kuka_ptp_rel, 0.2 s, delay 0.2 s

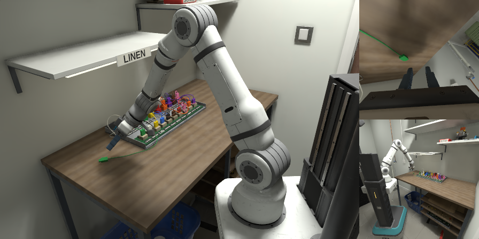R joints 44 30 116 81 36 -105, 546 -291 99, 67 16 -72, 5 96 26, 31. Torso joints 471. Base. Camera 268 553 651, 1 -88 -47, -100 1 -4

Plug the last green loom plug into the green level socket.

PTP_REL {A1 -0.58, A2 3.80, A3 -4.90, A4 -2.86, A5 -0.46, A6 -4.69}
